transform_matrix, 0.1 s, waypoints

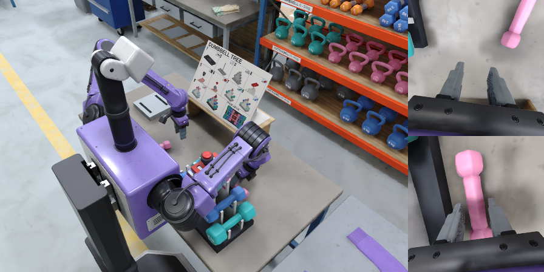R 477 -68 47, -25 30 -92, 97 2 -26, 41. L 411 250 152, 0 -1 -100, 17 99 -1, 41. Base. Camera -186 -661 1181, 45 56 -70, 77 -64 -1
right matrix: 0.061 0.967 -0.249 0.477 0.953 0.017 0.302 -0.068 0.296 -0.255 -0.920 0.047; gripper: 0.041
left matrix: -0.986 0.165 -0.001 0.411 0.165 0.986 -0.006 0.250 -0.001 -0.006 -1.000 0.152; gripper: 0.041
base: 0.000 0.000 0.000

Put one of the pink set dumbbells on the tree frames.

right matrix: 0.072 0.966 -0.249 0.474 0.951 0.009 0.310 -0.065 0.302 -0.259 -0.917 0.037
left matrix: -0.987 0.163 0.000 0.410 0.163 0.987 -0.010 0.250 -0.001 -0.010 -1.000 0.152
